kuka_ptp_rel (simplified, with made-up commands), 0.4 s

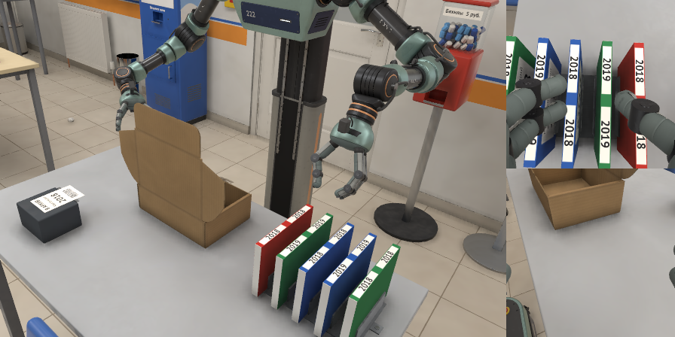R joints -10 38 77 113 -67 -16, 432 -296 137, 39 83 -39, 91 -41 4, 126, tips 0 -75 146, 12 74 147, -12 74 147. L joints 2 60 99 56 -62 98, 559 502 284, 57 0 -82, 0 -100 0, 38, tips 0 28 145, 12 -27 146, -12 -27 146. Torso joints 843. Base. Camera 1245 816 732, -70 -52 -49, -62 78 6

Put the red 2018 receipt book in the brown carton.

R: PTP_REL {A1 -0.02, A2 -0.04, A3 0.19, A4 -0.16, A5 0.10, A6 0.17}
L: PTP_REL {A1 -0.24, A2 -2.57, A3 0.52, A4 -2.63, A5 -0.41, A6 0.24}
L: GRIP(38.3)
SET_base({forward 0.0, left 0.5, turn_left 0.01})
